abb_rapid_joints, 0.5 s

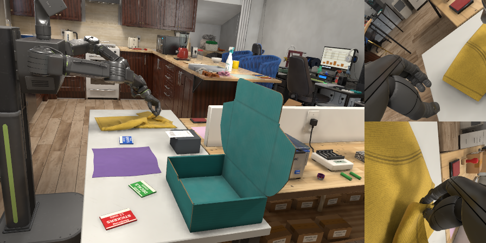R joints 84 -11 -109 53 -125 76 -135, 600 51 827, 1 -57 -82, 94 29 -20, 0, tips 10 48 97, 20 49 106, 1 51 106, -10 42 102, -24 44 92. L joints 106 60 -119 119 50 -63 83, 519 247 903, 1 -1 -100, -98 -18 0, 26, tips 13 -20 105, 18 -58 105, 4 -59 105, -10 -59 102, -23 -61 92. Torso joints 671. Base. Camera 296 -1446 1302, 29 90 -31, 96 -27 9
T_ROB_R: MoveAbsJ [83.5,-11.0,-109.5,53.2,-125.1,76.4,-135.2], vmax, fine, tool0;
T_ROB_R: g_MoveTo 0.0;
T_ROB_R: Set_thumb [10.0,48.4,97.4];
T_ROB_R: Set_index [19.9,49.3,105.7];
T_ROB_R: Set_middle [1.1,50.5,106.0];
T_ROB_R: Set_ring [-10.4,42.0,102.3];
T_ROB_R: Set_little [-23.7,44.4,92.2];
T_ROB_L: MoveAbsJ [105.7,59.6,-118.8,119.4,50.5,-63.1,83.4], vmax, fine, tool0;
T_ROB_L: g_MoveTo 26.1;
T_ROB_L: Set_thumb [12.6,-19.9,104.8];
T_ROB_L: Set_index [17.7,-58.3,105.4];
T_ROB_L: Set_middle [3.5,-58.9,105.0];
T_ROB_L: Set_ring [-10.3,-59.0,102.1];
T_ROB_L: Set_little [-23.3,-60.9,91.9];
Set_torso [670.9];
Set_base [0.0,0.0,0.0];

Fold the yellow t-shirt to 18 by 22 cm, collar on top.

T_ROB_R: MoveAbsJ [86.1,-0.2,-105.7,68.7,-128.1,78.7,-125.6], vmax, fine, tool0;
T_ROB_R: Set_thumb [18.2,70.0,80.7];
T_ROB_R: Set_index [15.9,24.7,93.6];
T_ROB_R: Set_middle [3.6,36.1,98.8];
T_ROB_R: Set_ring [-10.4,41.9,102.3];
T_ROB_R: Set_little [-23.6,44.4,92.2];
T_ROB_L: MoveAbsJ [106.8,65.1,-120.3,124.4,50.1,-57.3,73.6], vmax, fine, tool0;
T_ROB_L: g_MoveTo 27.9;
T_ROB_L: Set_thumb [12.6,-19.4,104.8];
T_ROB_L: Set_index [17.7,-59.1,105.5];
T_ROB_L: Set_middle [3.5,-59.9,105.0];
T_ROB_L: Set_ring [-10.3,-60.0,102.1];
T_ROB_L: Set_little [-23.2,-61.2,91.9];
Set_torso [671.8];
